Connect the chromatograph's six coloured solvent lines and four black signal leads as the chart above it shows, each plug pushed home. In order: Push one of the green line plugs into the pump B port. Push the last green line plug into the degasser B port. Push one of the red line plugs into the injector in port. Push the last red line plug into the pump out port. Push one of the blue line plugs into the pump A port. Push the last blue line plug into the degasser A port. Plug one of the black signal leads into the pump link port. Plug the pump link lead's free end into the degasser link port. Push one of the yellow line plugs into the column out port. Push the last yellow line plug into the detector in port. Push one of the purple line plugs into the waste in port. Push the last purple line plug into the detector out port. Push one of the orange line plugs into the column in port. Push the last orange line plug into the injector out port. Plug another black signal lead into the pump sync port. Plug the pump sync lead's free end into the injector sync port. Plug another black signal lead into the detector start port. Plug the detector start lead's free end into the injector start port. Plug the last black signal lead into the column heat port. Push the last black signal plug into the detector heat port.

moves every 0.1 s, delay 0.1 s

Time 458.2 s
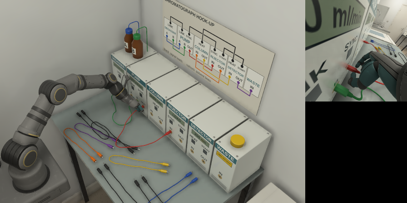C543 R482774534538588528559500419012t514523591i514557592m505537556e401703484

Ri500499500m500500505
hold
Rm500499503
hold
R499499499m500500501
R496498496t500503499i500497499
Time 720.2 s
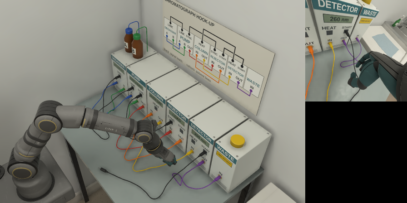C543 R505754440481593531590529467011t514523591i515556591m505537562e414681429

R435503510506465507500
R435505511507464505500
R435507511507464504500
R436511511508464503500
R437516512509464502500
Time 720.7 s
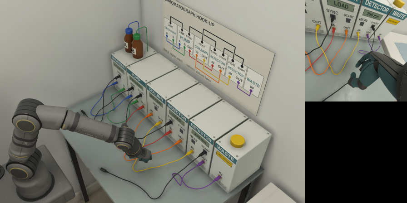C543 R480756443462589524592536513011t514523591i515556591m505537562e401675425

R440523511510465501500
R444530511511465502500
R452540509513466502500
R461548508514467502500
R471549506517469498500
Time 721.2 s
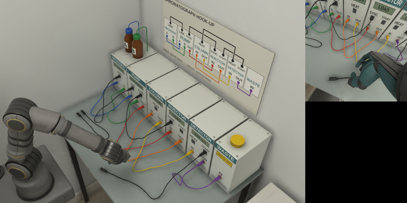C543 R459768446451586516575532557011t514523591i515556591m505537562e400674424

R478546504518470494500e538516478
R484537503519473489500
R489529502519477485500
R493521502516484486500
R496514501511490489500
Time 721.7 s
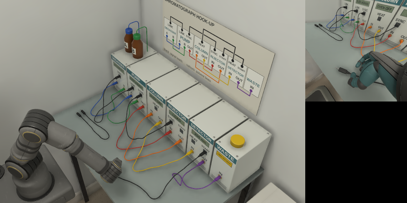C543 R452782447455587520553508585011t514523591i515556591m505537562e412680416

R499508501506494493500
hold
hold
hold
R500500500
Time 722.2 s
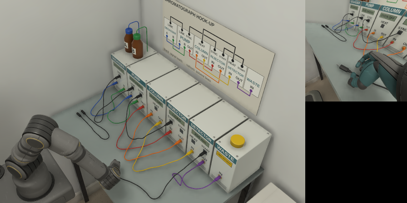C543 R452784448459589523549500587011t514523591i515556591m505537562e414682414

hold
R499501500
R496503503
R492507505
R488511508500500501500
R487513508
R488512507
R491510506
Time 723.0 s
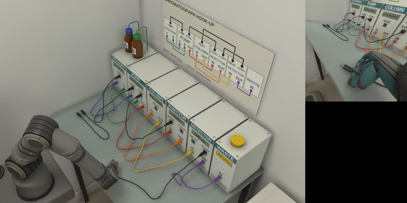C543 R448788450459588523549500587011t514523591i515556591m505537562e415682414

hold
hold
R500501501500501500500
hold
hold
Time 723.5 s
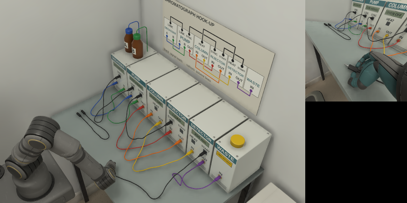C543 R446789451459588523549500587010t515524590i515556591m505537562e415682414

R500500500500500500500
Rt500502500i500498500
Rt500505500i500496500
hold
Ri501496500
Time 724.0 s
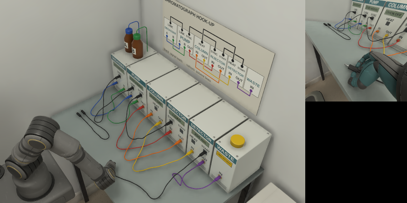C543 R446789451459588523549500587007t515526590i515553591m505537562e415682414

Ri501496500
Rt500499500i501496500
Ri500499499
Rt500502498i500497498m500500498
Rm500500497
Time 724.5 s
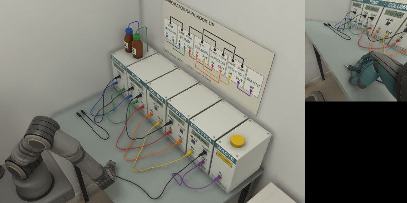C543 R446789451459588523549500587004t515527590i515550591m505537562e415682414

R500497501t500501499i500500499
R500493501t500502500i500498500m500500497
R500487501
R501482500m500500497
R501479500t501503499i501497499
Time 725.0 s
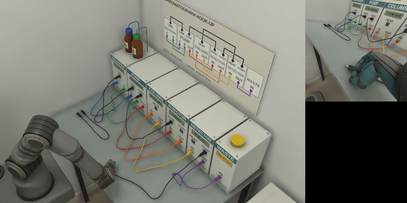C543 R446787451459588523549500587004t515528590i515550591m506537558e413681415

R500478500
R500483500
Ri500497499
hold
hold
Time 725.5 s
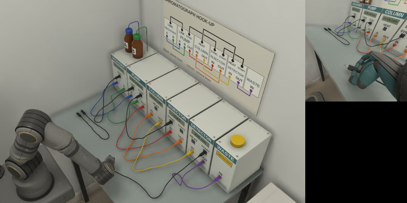C543 R446781451459588523549500587003t515528590i515549592m506537556e408678417

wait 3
R501500501
hold
hold
R504498501500507501500t500505498i501495497m500500499
R507495502500515502500t500506498i501494497m500501498
R513492503500525503500
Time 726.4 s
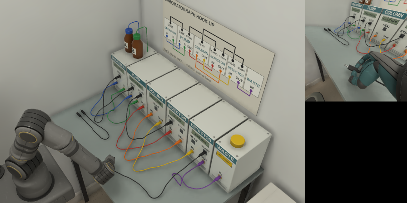C543 R447780451459588524552500586003t515528590i515549591m506537556e408678417

R519489504500532503500m500501498
R526486506501536503500t501506498
R532483507502538501500
R537482509503539501500i501493497
R539482509504540501500t501508497i501492496
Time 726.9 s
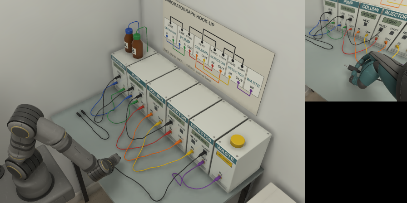C543 R456776454470586540582502557003t515529590i515549591m506538553e401675421

R540483509505540502500t501509496i502491495
R540484509506539503500t501511495i502490494
R541484509506539504500t501512494i502489493
R541485510506539505500t502513493i503488492
R542484510505539504500
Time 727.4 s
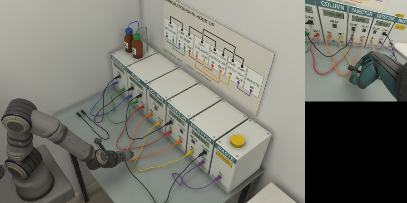C543 R471769458492582556600504509002t514529590i518548591m506538553e397673424

R541485510504537504500t503513493i499487493
R540485510503532503500i503488494
R538487510501527503500
R535488510500522503500
R533489510499518502500
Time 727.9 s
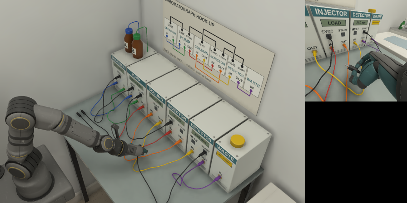C543 R488764462514580559593509465002t515529590i515548591m506538553e400674428

R532489510498516501500
R535488510497515500500t502512494i502489494m500500499
R539487510497515499500t502514493i503488493
R542487511496515499500
R543490513496514499500i500487492
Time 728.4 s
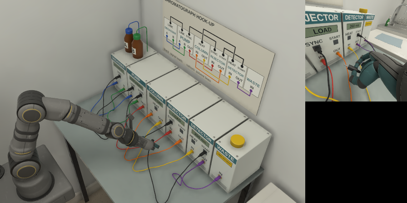C543 R501760466524582553584510446002t515529590i516548591m506538552e405677438

R543494515495514499500i503488493e524519530
R542499516495513499500
R538502516494514499500
R532504515493514500500
R524503514493515501500
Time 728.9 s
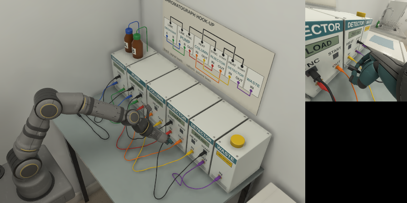C543 R517759472533585542573505431002t515529590i515548591m506538552e414685449

R518502512493515501500
R513501509494512501500t502512494i502489494
R508501506496509500500t503514493i503488493
R505500503t503512494i502489494
Rt502508496i499493496
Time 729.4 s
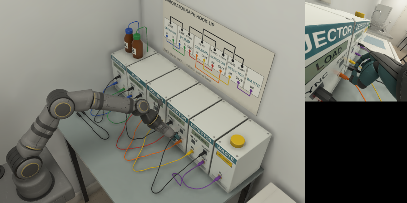C543 R523760475538588529560500420002t515529590i516548591m506538552e419692456

Rt501506497i501495498
hold
R500500500i501494497
hold
R500500500499500501500
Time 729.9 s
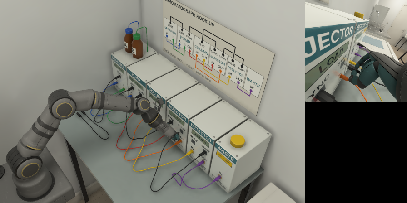C543 R523760476539588528559500419002t516529590i515549592m506538552e419692456

R500499501497499504500
R500498501495498507500
R501498501496498507500
R503498501
R503499502
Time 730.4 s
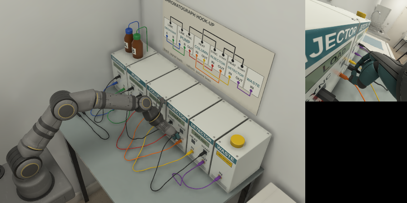C543 R523760476532591525561500420002t516529590i515549592m506538552e421693455

R504499502
R503500502
R503500502
hold
hold
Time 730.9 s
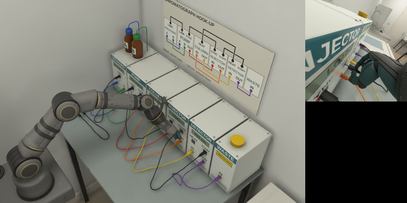C543 R524760477532591525561500421002t515529590i515549592m506538552e422695455

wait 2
R501500500502499496500t501509496i502491495
R501500500505499493500
R501501500506498491500
R501501501506498492500
Rt501510495i501490494
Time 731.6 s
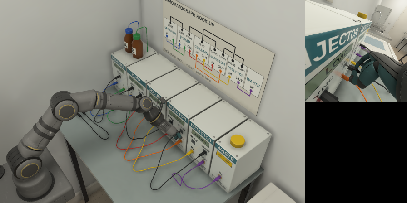C543 R525760477537588529562500421002t515529590i516549592m506538552e420693455

R501500502
R503500502t502512493i503488493
R504500503t502514492i503487492
R505500504t502516491i503485490
R505500505t503517490i504483489
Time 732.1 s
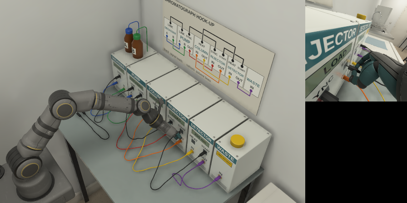C543 R525760477540586532562500422002t515529590i515549591m506538552e420693456

R505500506t503519488i504482487
R505499507
R506499507
R506500508t504519489
R507500508
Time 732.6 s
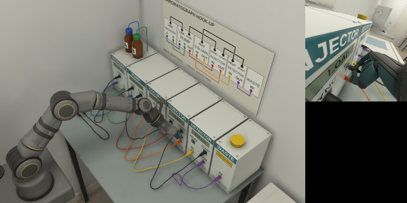C543 R526760478540586532562500422001t514530590i515549591m506538552e421694456

R507500509
hold
hold
R503500504
R501500501
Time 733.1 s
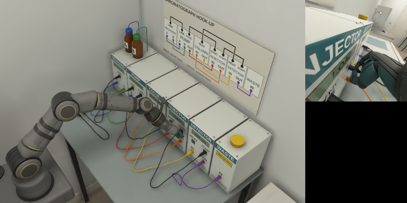C543 R527760479540586532562500421001t514530590i515549591m506538552e422695456

R500500500
R499500498
hold
hold
Rt503517490i504483488
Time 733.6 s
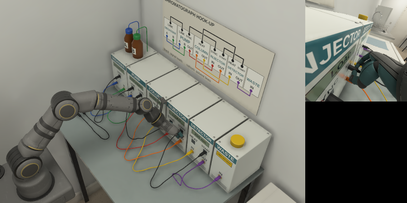C543 R527760479540586532562500422001t515530590i515549591m506538552e421694456

Rt503513493i503486492
Rt502508496i502490495m500500499
Ri502491495
Rm499500500
Rm500500501
Rt500505498i500495497
R501499500499500502500t499500500i499500500m501500500
